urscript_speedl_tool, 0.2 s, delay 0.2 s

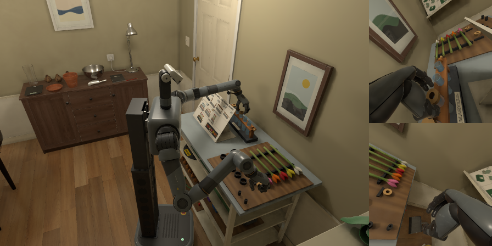R 376 974 841, -2 100 0, 100 2 -2, 25, tips 17 26 123, 25 67 125, 6 68 125, -13 40 67. L 462 1018 1672, -2 100 -5, -75 1 66, 45, tips 16 -16 123, 26 -77 125, 6 -78 125, -13 -40 66. Base. Camera 1186, 0 56 83, 100 0 0

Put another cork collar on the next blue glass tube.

speedl(in_tool([0.000, 0.000, 0.000, 0.00, 0.00, 0.00]), a=5) # right
rq_move(188) # right
set_thumb([0.000, 0.000, 0.000]) # right
set_index([0.000, 0.000, 0.000]) # right
set_middle([0.000, 0.000, 0.000]) # right
set_ring([0.000, 0.000, 0.000]) # right
speedl(in_tool([0.002, 0.001, -0.020, 0.00, 0.00, 0.00]), a=5) # left
rq_move(135) # left
set_thumb([0.000, 0.000, 0.000]) # left
set_index([0.000, 0.000, 0.000]) # left
set_middle([0.000, 0.000, 0.000]) # left
set_ring([0.000, 0.000, 0.000]) # left
set_base([0.000, 0.000, 0.00])
